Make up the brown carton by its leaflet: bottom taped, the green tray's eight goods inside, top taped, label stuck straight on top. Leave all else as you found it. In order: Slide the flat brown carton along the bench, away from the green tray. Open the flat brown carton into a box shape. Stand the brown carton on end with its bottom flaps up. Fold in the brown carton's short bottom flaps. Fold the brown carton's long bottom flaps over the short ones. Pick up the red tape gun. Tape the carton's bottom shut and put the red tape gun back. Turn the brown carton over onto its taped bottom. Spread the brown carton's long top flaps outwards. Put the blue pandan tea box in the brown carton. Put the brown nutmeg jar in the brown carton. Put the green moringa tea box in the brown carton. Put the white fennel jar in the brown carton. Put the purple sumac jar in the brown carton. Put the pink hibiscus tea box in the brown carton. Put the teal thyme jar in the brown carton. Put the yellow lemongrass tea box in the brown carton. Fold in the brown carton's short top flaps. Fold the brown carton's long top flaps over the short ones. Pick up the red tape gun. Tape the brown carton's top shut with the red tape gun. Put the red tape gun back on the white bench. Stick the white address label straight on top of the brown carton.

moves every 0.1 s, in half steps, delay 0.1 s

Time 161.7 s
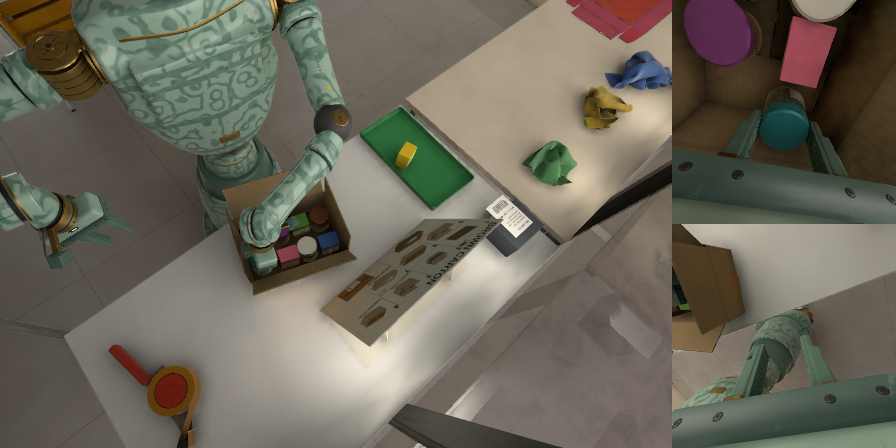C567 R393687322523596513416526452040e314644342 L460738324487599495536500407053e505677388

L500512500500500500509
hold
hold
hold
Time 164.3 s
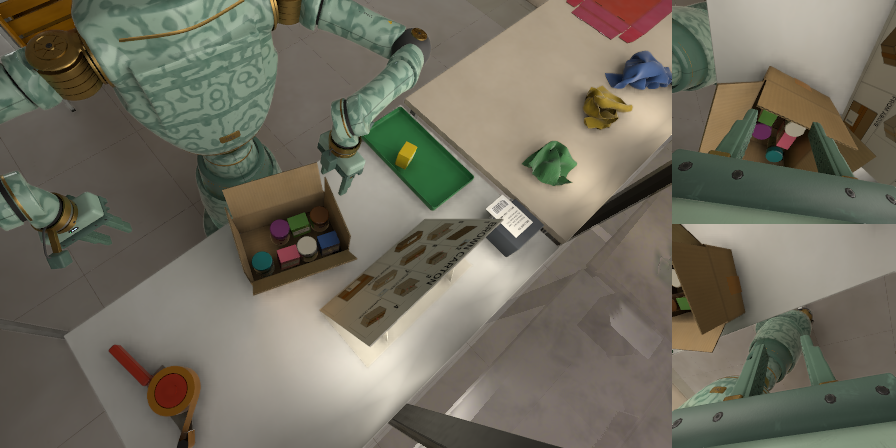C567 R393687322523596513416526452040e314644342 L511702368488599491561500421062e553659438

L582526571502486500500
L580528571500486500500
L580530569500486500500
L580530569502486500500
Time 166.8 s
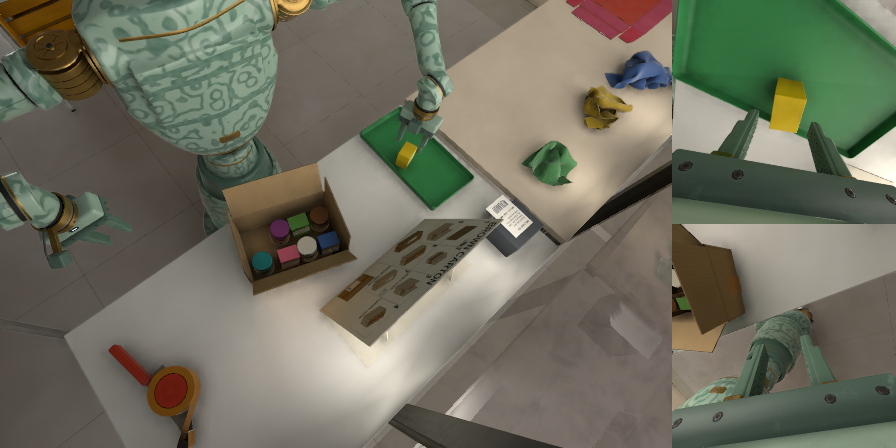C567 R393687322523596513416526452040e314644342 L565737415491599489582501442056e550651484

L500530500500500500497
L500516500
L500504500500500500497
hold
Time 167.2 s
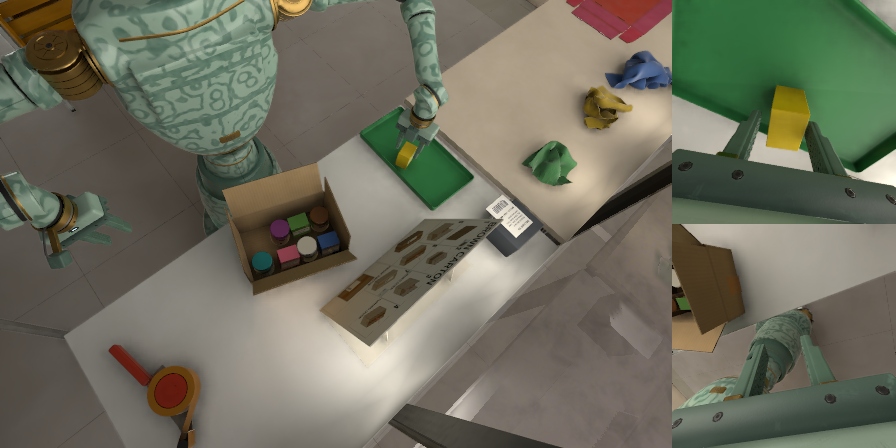C567 R394687322523597513416526452040e314644342 L565742415492599489582501442053e550653482

L500498500498500500497
hold
L498500502500500500497
hold
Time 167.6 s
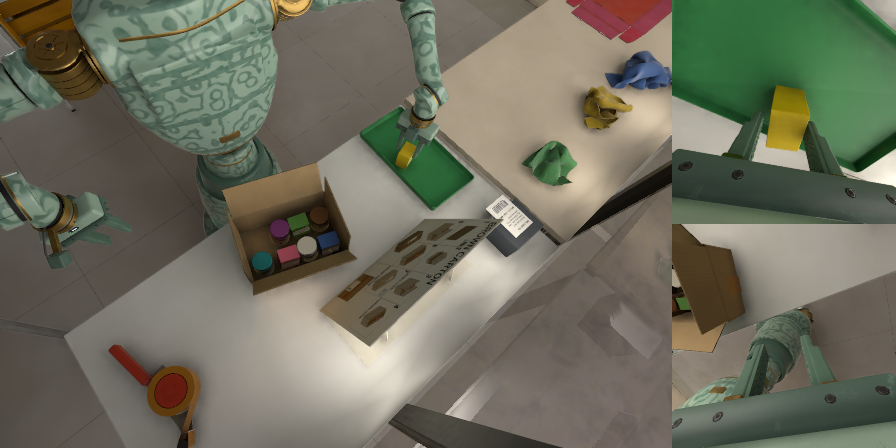C567 R393687322523597513416526452040e314644342 L565742415492599488582500442044e550653483

L500498500500500500497
L500498500
L500500500500500500497
hold
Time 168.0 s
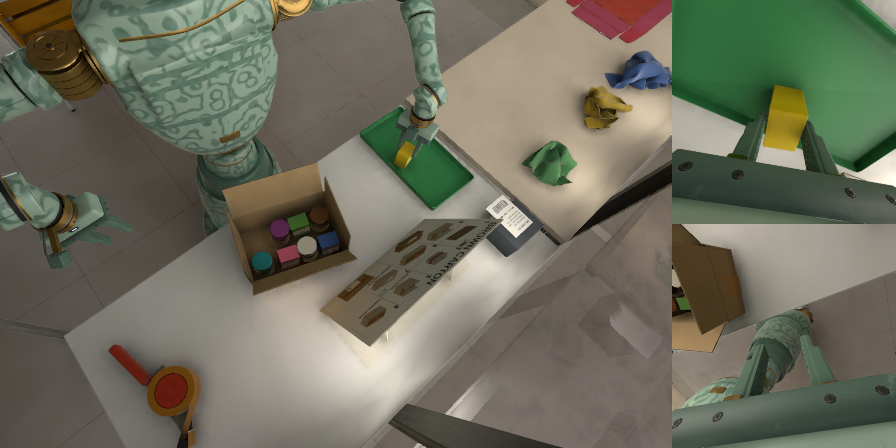C567 R393687322523596513416526452040e314644342 L565742415492599488582500442039e550653483

L500500500500500500497
hold
hold
L500482500
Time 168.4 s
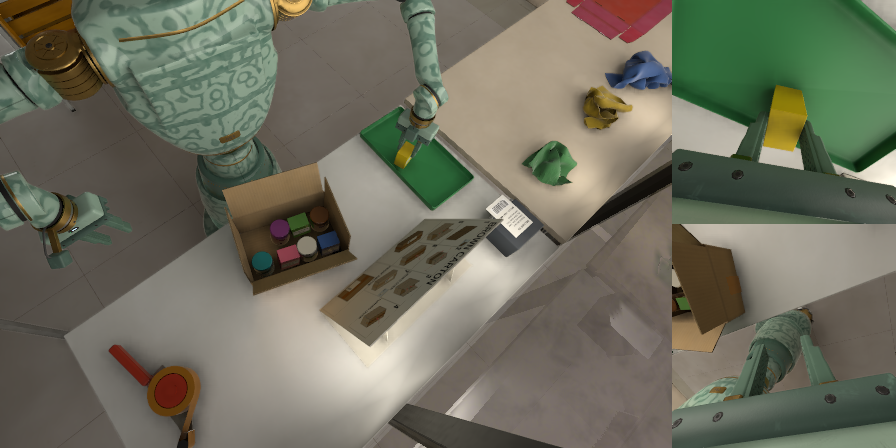C567 R393687322523596513416526452040e314644342 L565742415491599488582500442037e550653482

L500462500
L500438502
L498416502
L494402496
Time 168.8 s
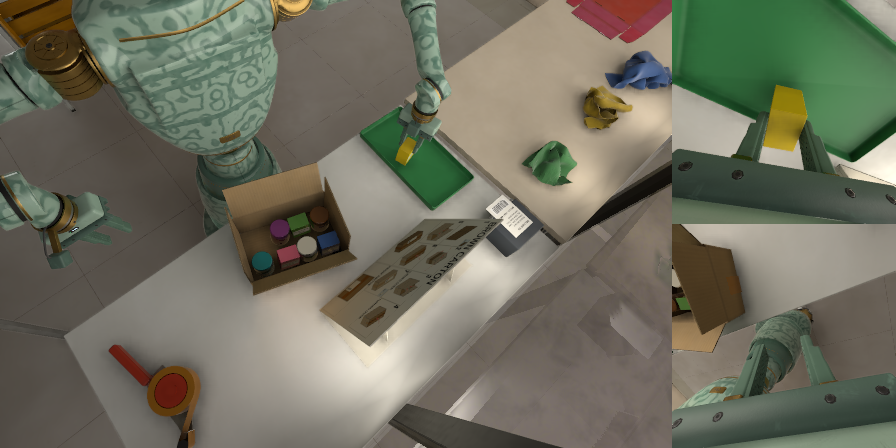C567 R394687322523597513416526452040e314644342 L565734415492599488582500442037e549650485

L484402491500502500500
L459418476500508500500
L438436458500512500500
L425448448500514500500
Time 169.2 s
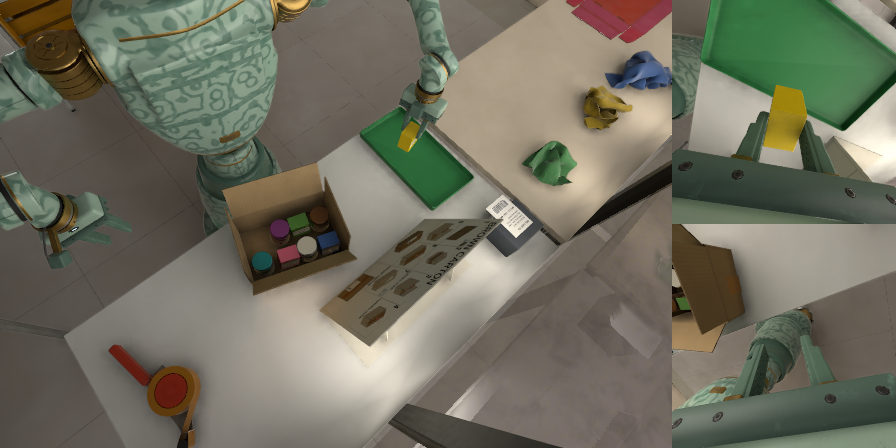C567 R393687322523597513416526452040e314644342 L559713411492599488579499439037e549645487

L419456445502516500500
L417460443500516502500
L417460443500516502500e520524435
L419460445500516500500
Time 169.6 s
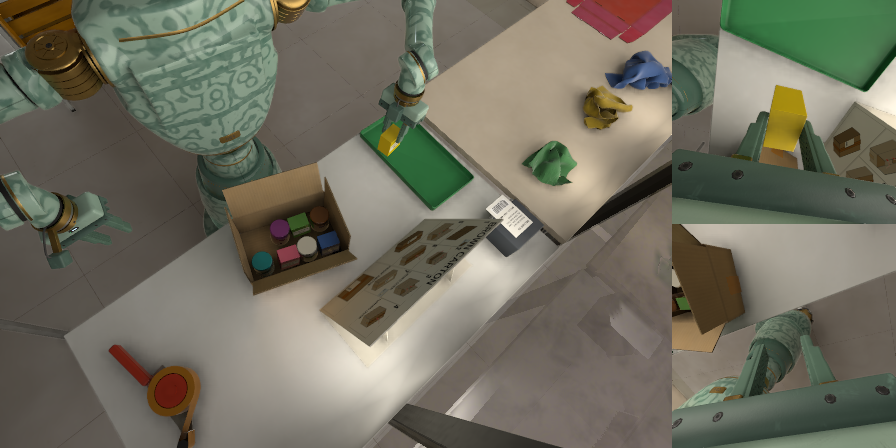C567 R393687322523597513416526452040e314644342 L541703399490599490572500430037e553651475

L419458445500516500500
L417460445500514502500
L417460445500514502500
L417466443500516502500
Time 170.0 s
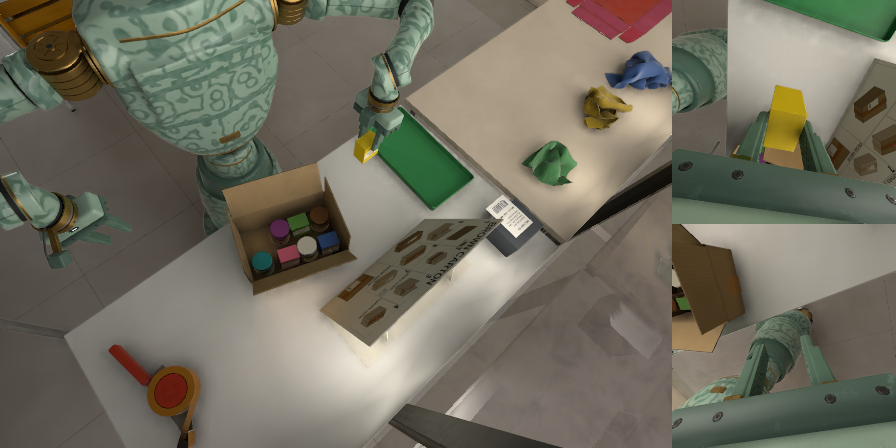C567 R393687322523597513416526452040e314644342 L523694387490599491563500423037e555655455

L415474443500514502500
L413484441498514500500
L413492441498512500500
L411498441500512502500
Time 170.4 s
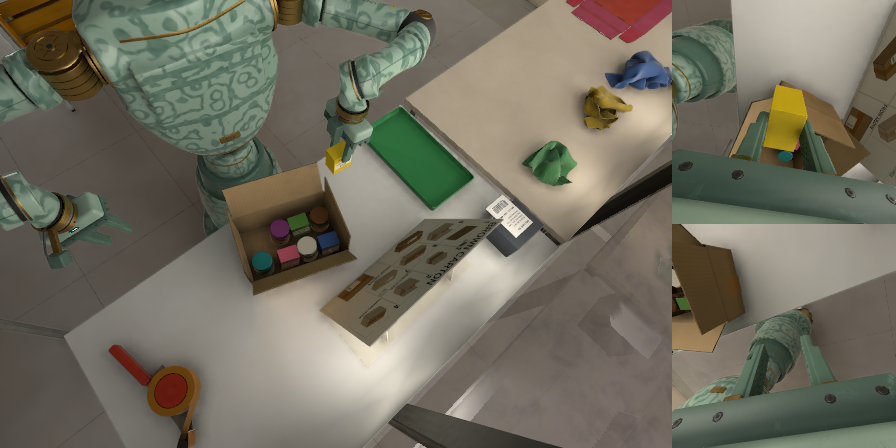C567 R393687322523597513416526452040e314644342 L507689376489599493555500417037e553656437

L411502441500512502500
L413502441498510500500
L413502441498510500500
L411504441500512502500
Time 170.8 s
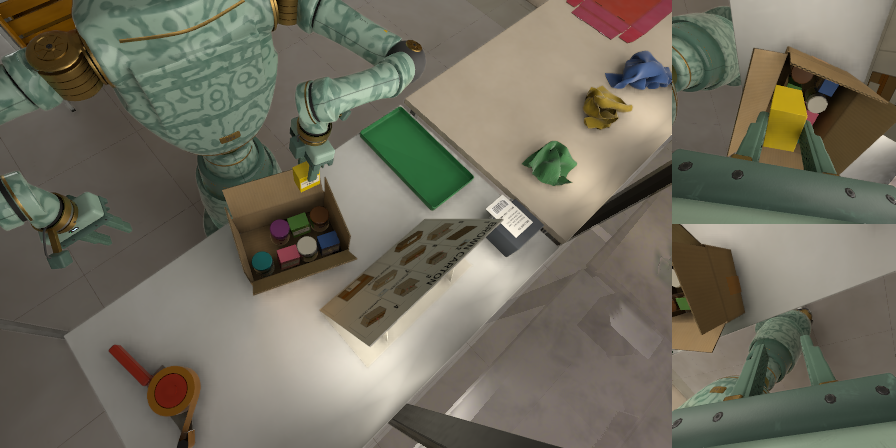C567 R393687322523597513416526452040e314644342 L486690361488599494547500412037e541656409

L411504441500512502500
L413504441498510502500
L415508441498510502500
L427530452498508502500
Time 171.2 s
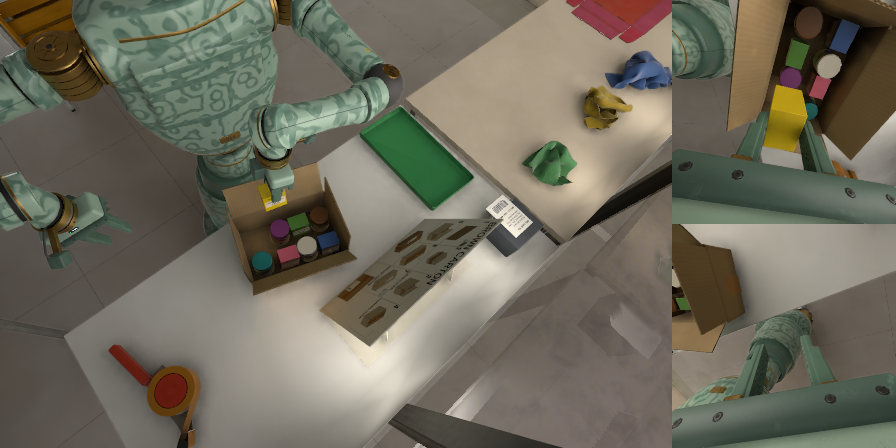C567 R393687322523597513416526452040e314644342 L466691348487599495539501408037e525656393

L442558465498506500500
L463582480
L478596493498502502500
L490600501
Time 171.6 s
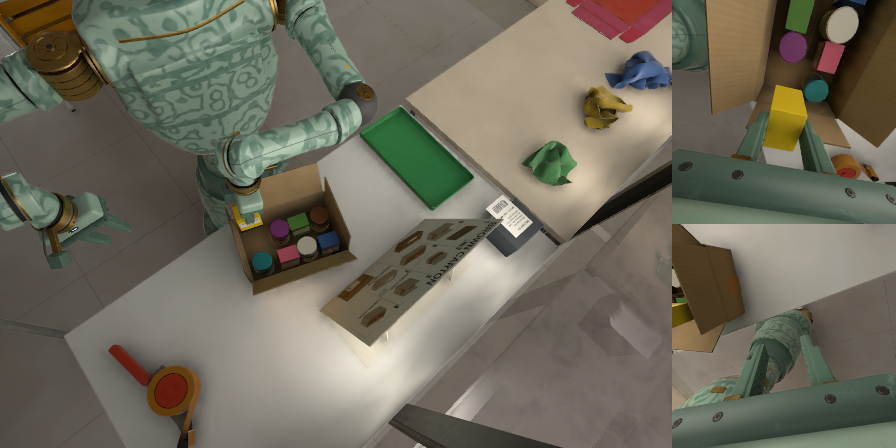C567 R393687322523597513416526452040e314644342 L455702341488599496536500407037e517661388

L494594504
L498582504e495536514
L498572504e497528512
L500564504
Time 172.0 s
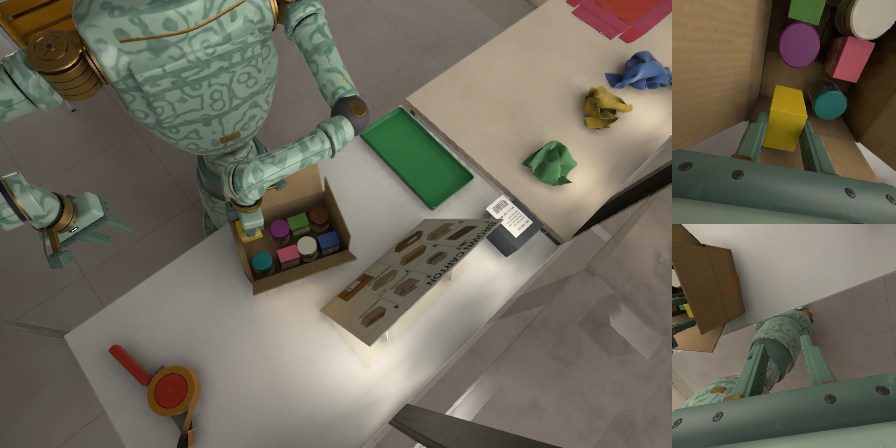C567 R393687322523596513416526452040e314644342 L453724341487599495535500406037e515674392

L502558504
L502548500
L500540500
L500530502
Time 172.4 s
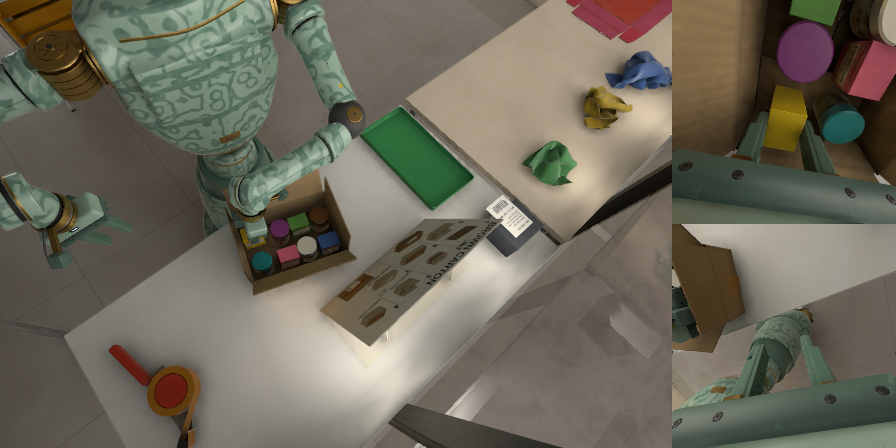C567 R393687322523596513416526452040e314644342 L453735342487599495535500406037e514679394

L500522502500500500509
L500512500
hold
hold
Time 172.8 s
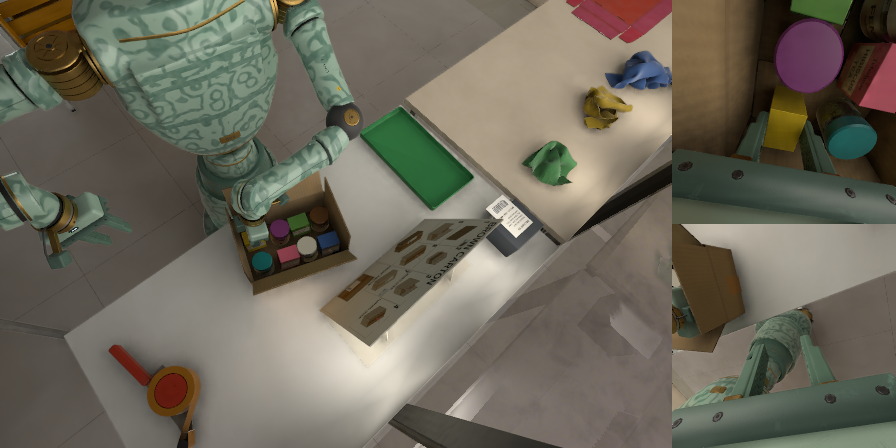C567 R393687322523596513416526452040e314644342 L453741342487599495535500406037e512682395

hold
hold
hold
hold
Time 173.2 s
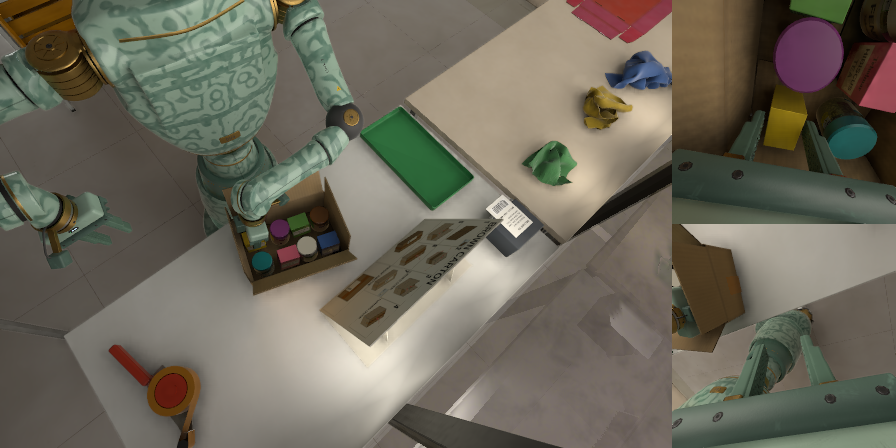C567 R393687322523596513416526452040e314644342 L453741342487599495535500406046e512682395

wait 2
L500484502
L502464502
L504440500
L506418500
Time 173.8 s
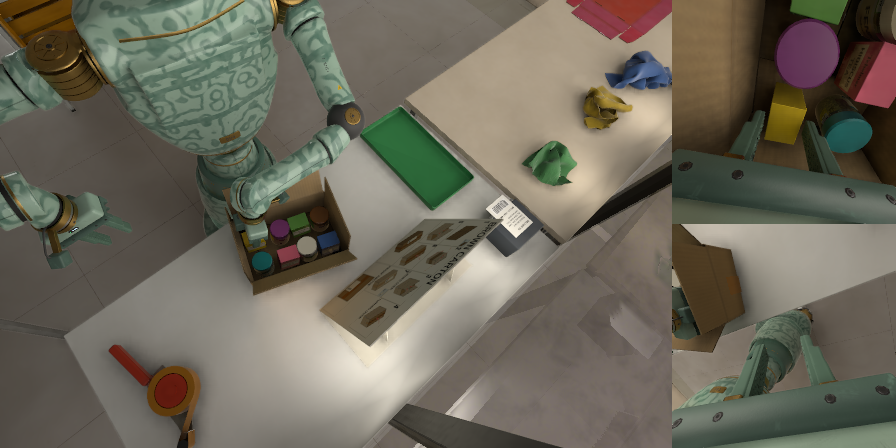C567 R393687322523596513416526452040e314644342 L453737342487599495535500406046e513680394

L508406500
L510400499
L512400499
L512408499
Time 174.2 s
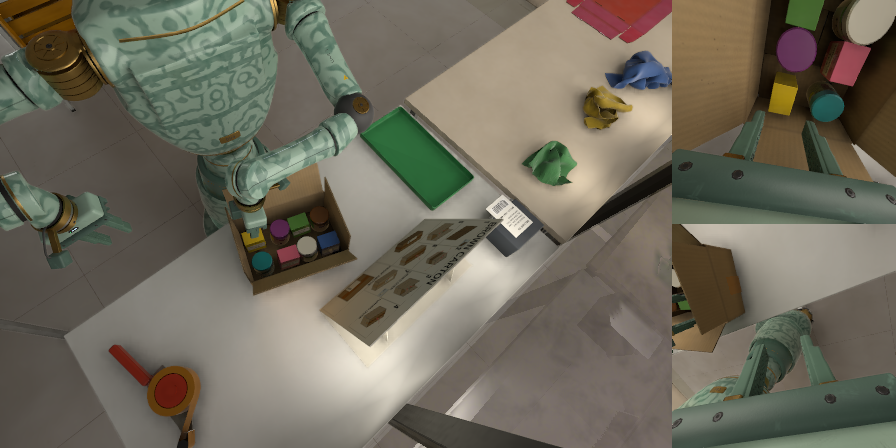C567 R393687322523596513416526452040e314644342 L455715341487599495535500406046e518666390

L508430500
L504454500
L502478500
hold
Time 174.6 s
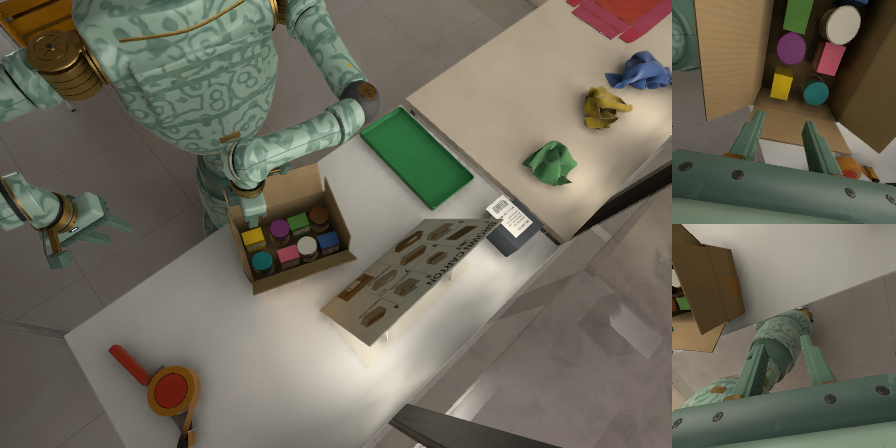C567 R393687322523596513416526452040e314644342 L457701341487599495535500406046e519659389

hold
B500501499
B498508493
B494520481
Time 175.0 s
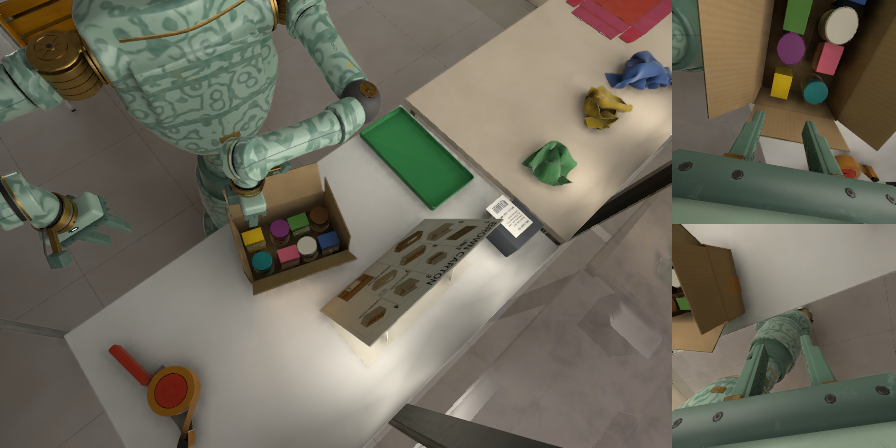C567 R393688323523596513416526453040e314644344 L457701341487599495535500406046e520659389

B491532469
B490539462
B490540461
B490536466
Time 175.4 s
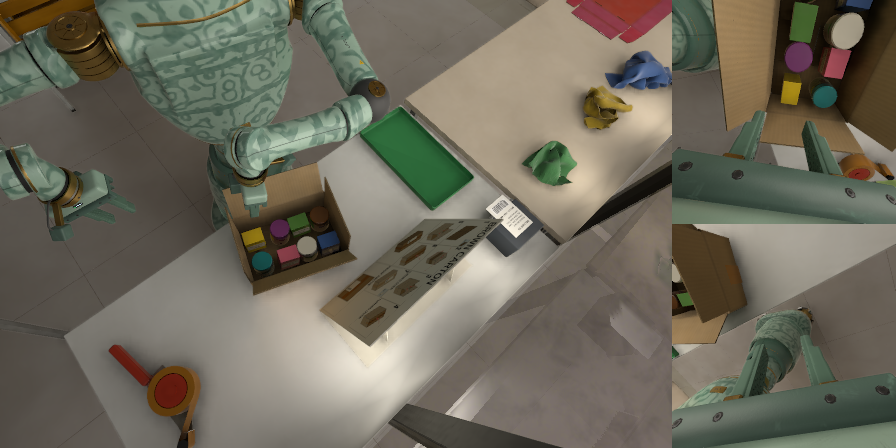C567 R393687338524597510411526462040e316644366 L459701349486599497524500403046e526659390

B493526475
B497513487
hold
hold
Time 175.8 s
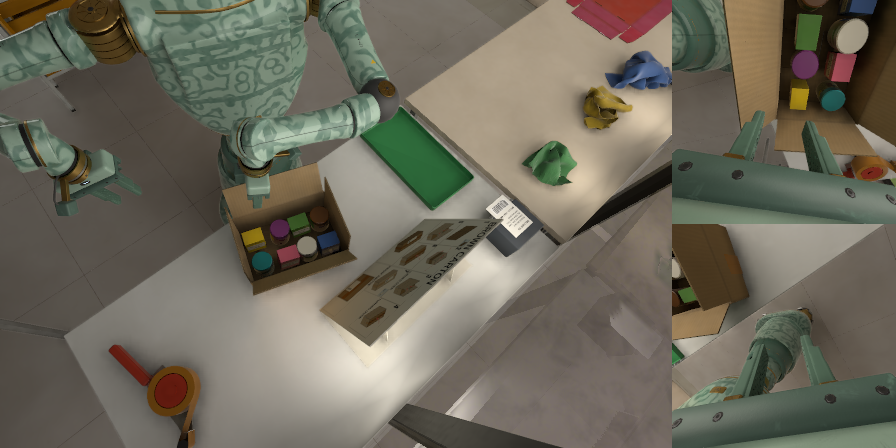C567 R394687344525597509409526467040e318644376 L460701352486599497520500402046e529659390

hold
hold
L502498502
hold
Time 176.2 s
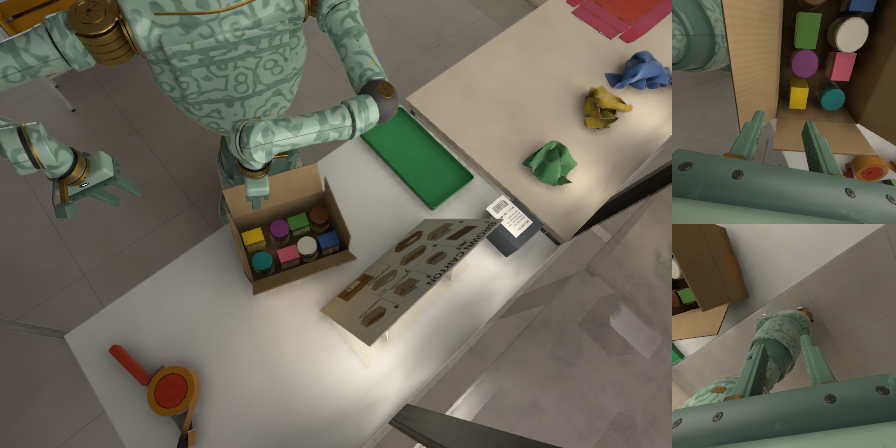C567 R394687344525597509410526466040e318644376 L459701352486599497520500402046e529659390

hold
hold
hold
hold
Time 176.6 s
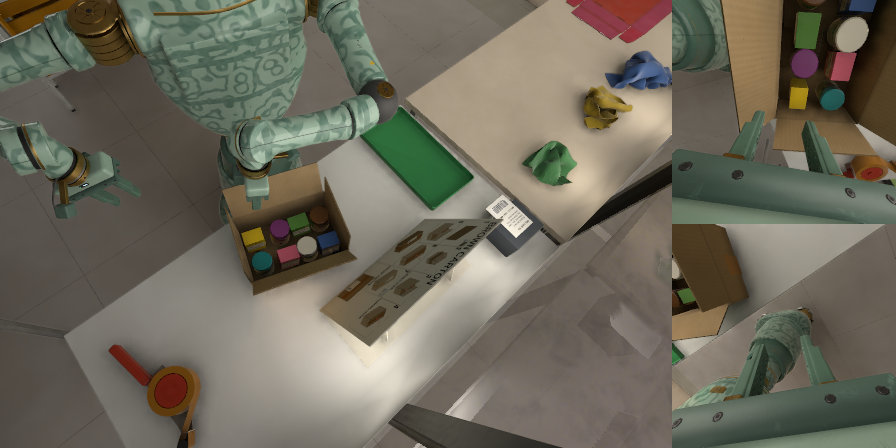C567 R394687344525596509410526466040e318644376 L459701352486599497520500402046e529659390

R500498500 L500498500
Re500512498 Le502506494
R500496502e500520496 L500496502e503510490
Re500526494 Le503512488
Re502528492 Le503512486
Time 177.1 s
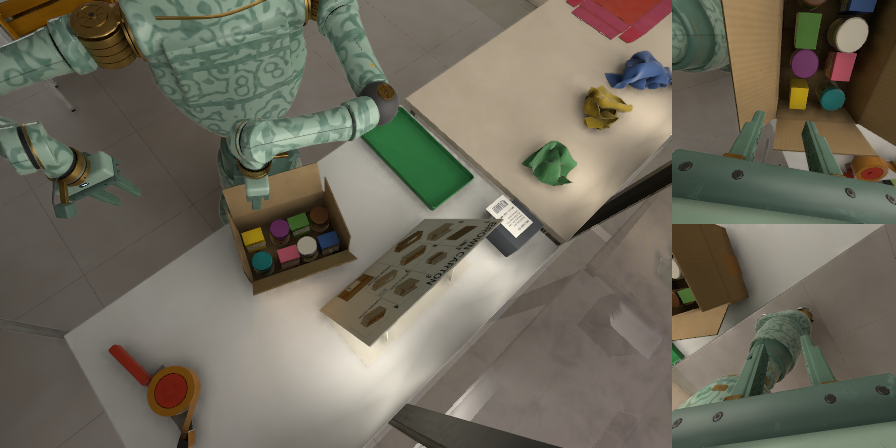C567 R394687344525596509409526467040e318648375 L459701352486599497520500402046e529661388

Re503532490 Le503516484
Re503534490 Le503516484
Re505532488 Le503516484
Re505532486 L500500502e503516484
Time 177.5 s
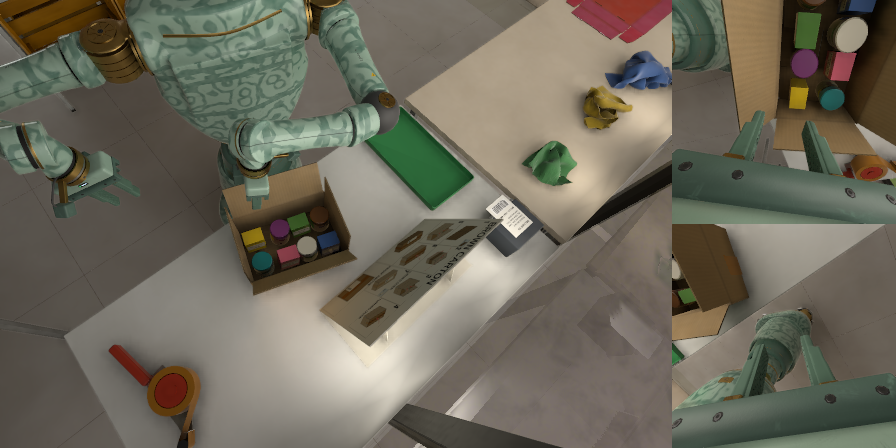C567 R393687344525597509409526466040e319655373 L459701352486599497520500402046e530664385

R502500502e505532486 Le503516484
Re505528488 Le501514486
Re505524490 Le501512488
R500500502 L500500502
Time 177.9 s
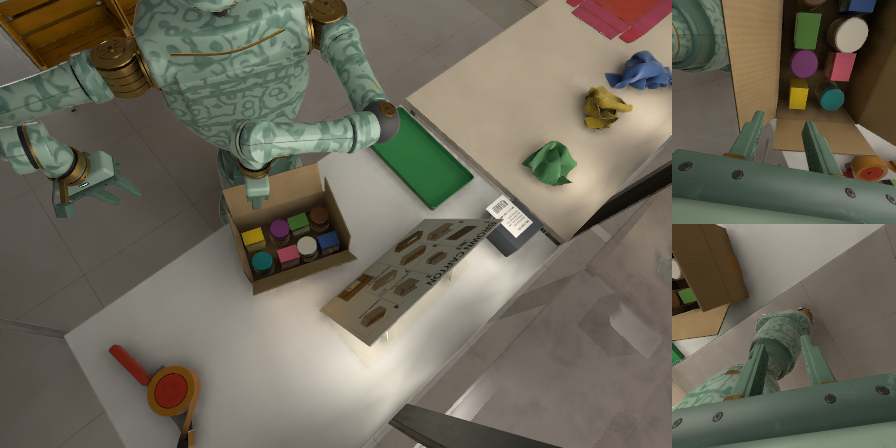C567 R394687344525597509409526466040e320660371 L460701352486599497520500402046e530667382

R500502502e502512496 Le500506496
hold
R500502500
hold
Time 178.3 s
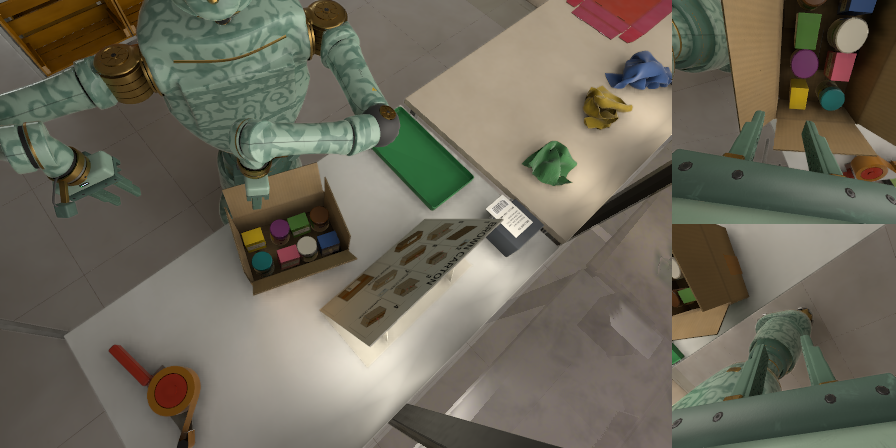C567 R394687344525597509410526466040e320663370 L460701352486599497520500402046e531668381

hold
R516506497500500498505 L516502503494510502497
R535512490502500498517 L534502504488522503491
R563520480502500496500 L554502505484532505500
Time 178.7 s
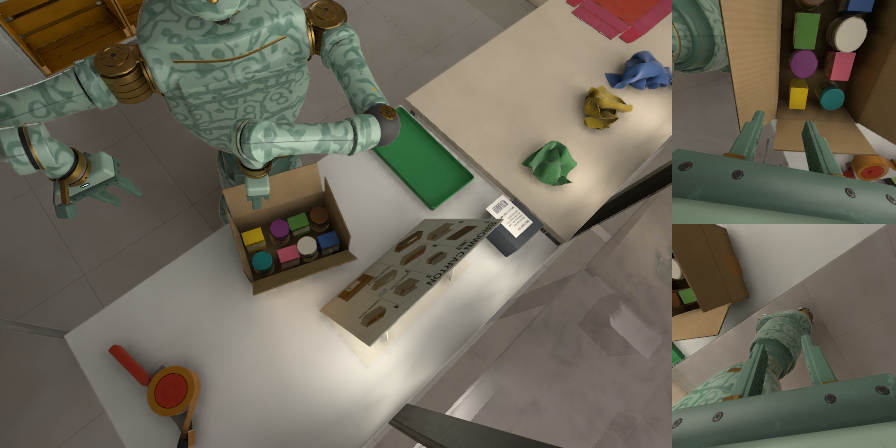C567 R396688343525596509410527467056e322663367 L462701353485599495515497401037e535669383

R586528473502500494512 L564502506480538507495
R596534470502500492500 L568504508478542507500
R600534468500500492512 L570504510478542507494
R600534468500500492500e568516440 L568502510478542507500
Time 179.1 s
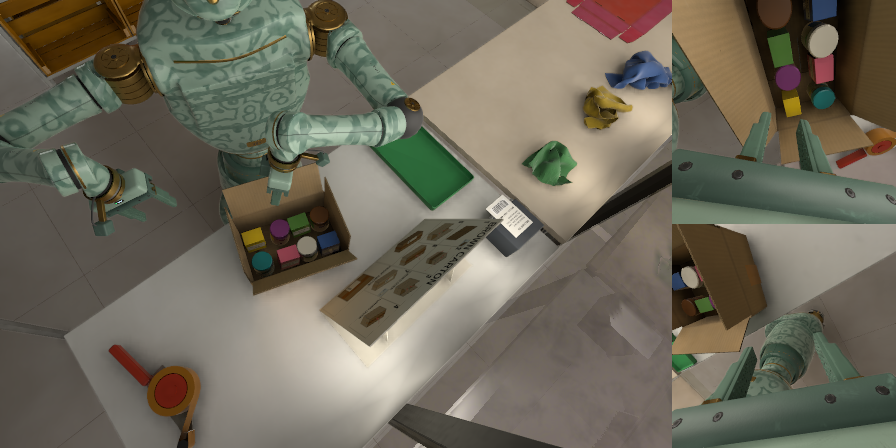C567 R414695337529595512411531467080e335667352 L476702354477596485486482403026e552673395

R600534468503500490513 L568502510478542507494
R600534468503500490500 L568502510478542505500
R600534468500500492511 L568502510478542505494
R598534470500500492500 L568502510478542507500
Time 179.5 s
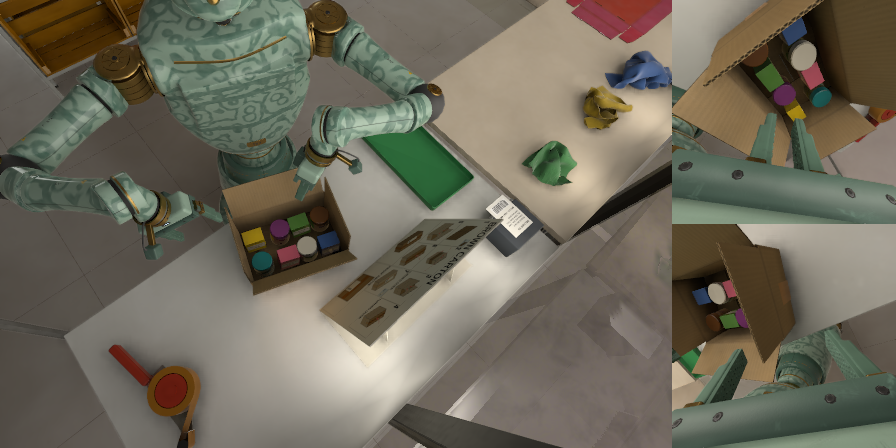C567 R436702330535593514413537468105e352671341 L490703356466592478458464417014e565677411

R592532471500500492505 L568502510478542507495
R570526476500500494500 L568502510478544507500
R545516485500500496500 L565502512478544507500
R522506493 L565504514478542505500
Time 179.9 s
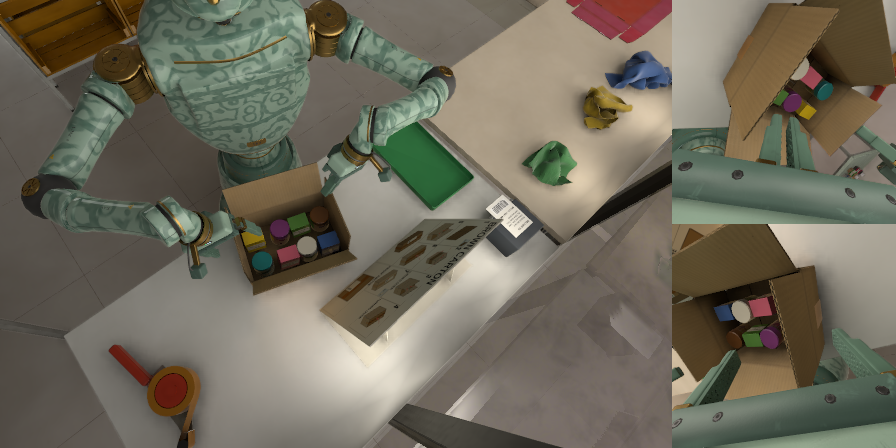C567 R454709325538591516415541468110e365675336 L505703358453585476437449442008e573679428

L561512512478540505492
L542538506482534505500
L518564501488524503500
R500500500500500498500 L500562498494512502500
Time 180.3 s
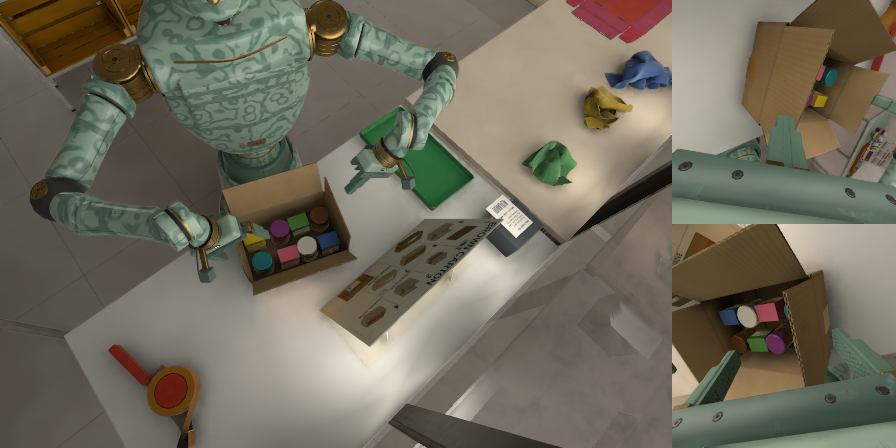C567 R456709325539591515415542468110e366675336 L516709360443579478427439469000e575682437

L494544498
L494522498
hold
hold
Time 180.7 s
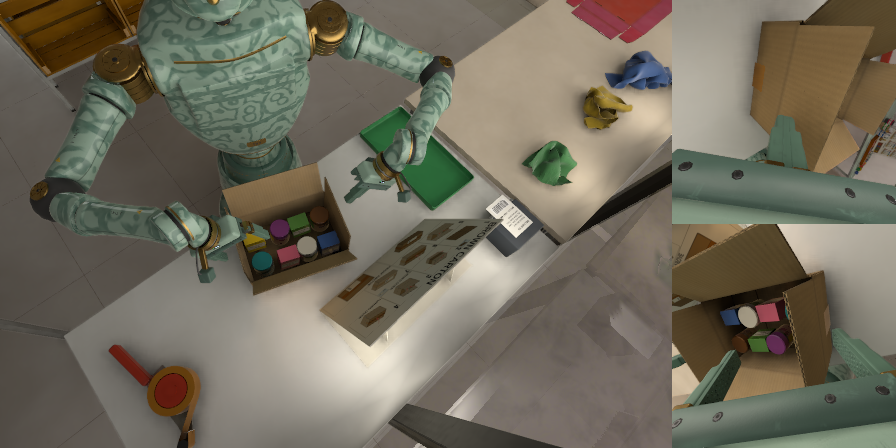C567 R456709324540590515415543468110e366675336 L516717359442579478426438472000e575685438

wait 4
L498498502
hold
hold
hold
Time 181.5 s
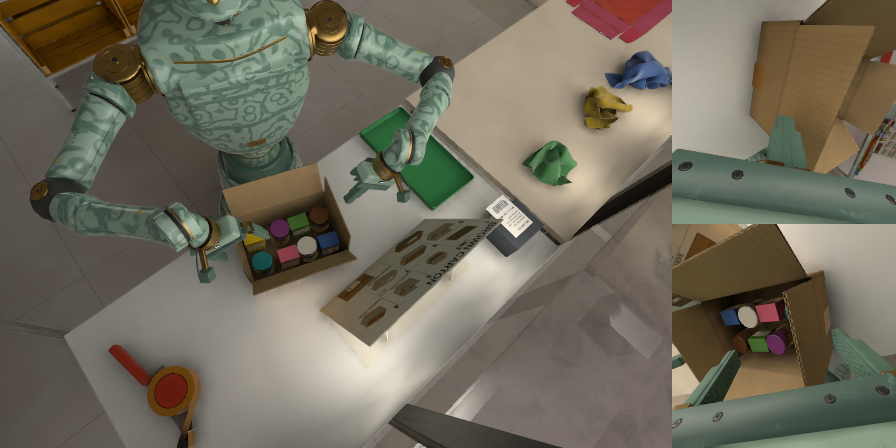C567 R456709324540590515415543468110e366675336 L515717359442579478426438472000e575685438

R510496503500502500500 L498494496
R520492505 L493490490500502500500
R526490508500502500500 L485490489
R525492510 L479492491
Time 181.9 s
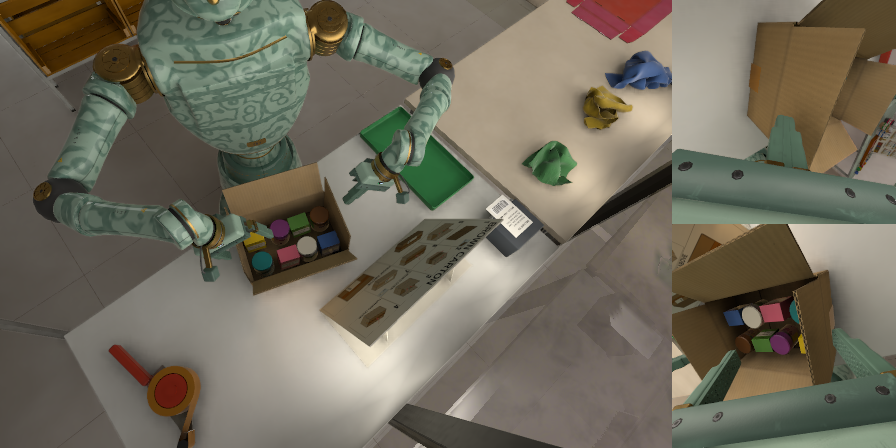C567 R459708325540590515415543469110e368675336 L514716358442579479426438473000e574685436

R529494512 L473492490
R531496512 L469494488
R535500514 L463500488
R539504514 L461506488
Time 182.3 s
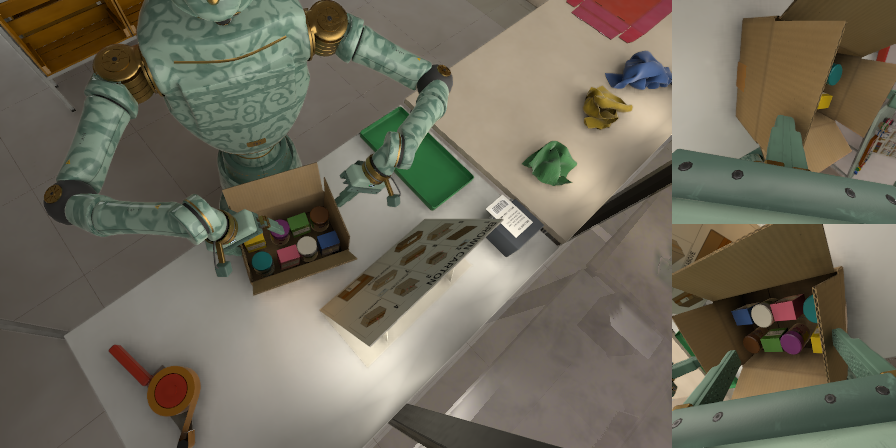C567 R466708328540591515415542469110e375675334 L507715355442579479426439473000e572686429

R541510516 L461512488
R539516516 L461518488
R537524514 L463524490
R535528512 L467530490
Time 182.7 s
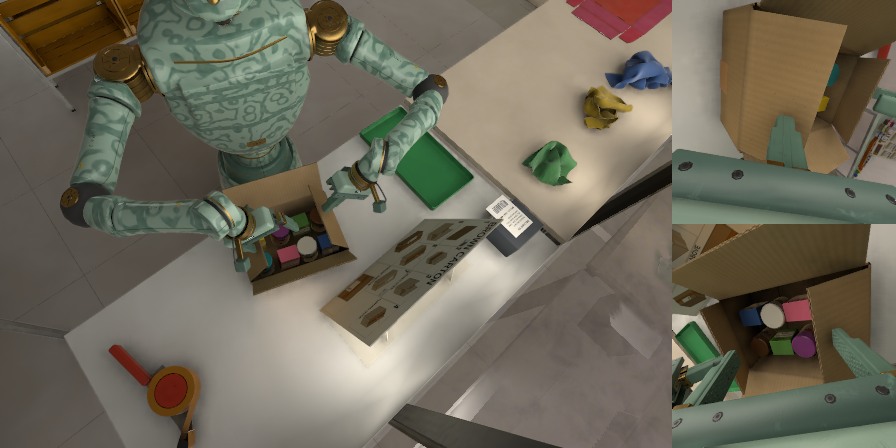C567 R474711331539591515415542469110e382677333 L499719352443579478426439473000e569689424

R529532512 L474530492
R523536509500500500500 L480528495
R520538507500500504500 L486528497
R516540507499500510500 L488528499
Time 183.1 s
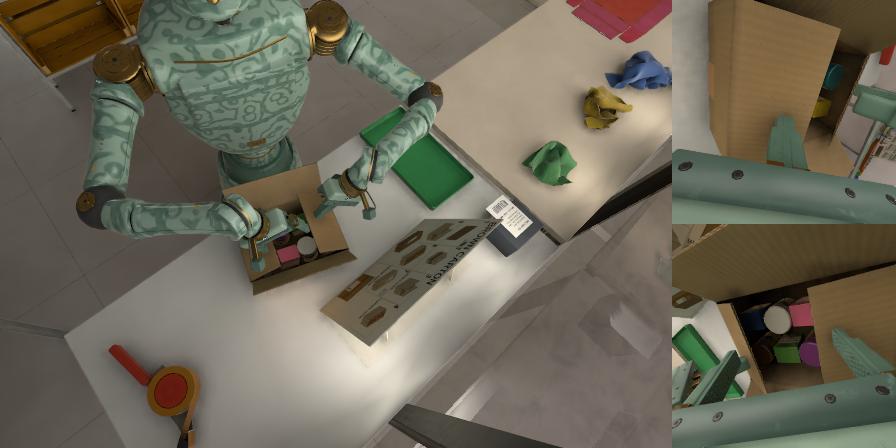C567 R479719332537592514414540469110e387680334 L495724350442579478426439473000e567692422

R514538505497500516500 L492524500
R510534505497500522500 L494520502
R508530504496498528500 L496514502
R506526504496498530500 L496510502
